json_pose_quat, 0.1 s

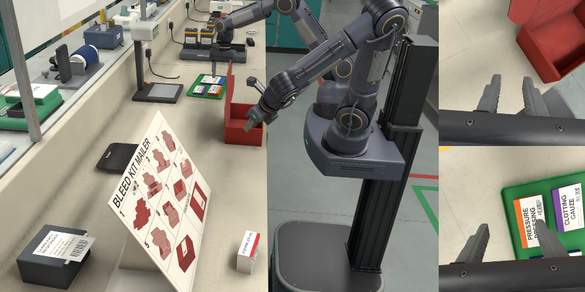R 541 -320 95, 2 11 -99, 97 -22 -1, 61. L 397 234 138, 39 -45 -81, -61 -78 14, 29. Base. Camera 405 1431 744, 7 -86 -50, -100 -9 3
{"right": {"position": [0.541, -0.320, 0.095], "rotation": [0.039, -0.781, -0.622, -0.044], "gripper": 0.061}, "left": {"position": [0.397, 0.234, 0.138], "rotation": [0.161, 0.905, -0.290, 0.267], "gripper": 0.029}, "base": [0.000, 0.000, 0.000]}

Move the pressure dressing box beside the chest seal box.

{"right": {"position": [0.567, -0.342, 0.089], "rotation": [0.003, -0.747, -0.665, -0.001]}}
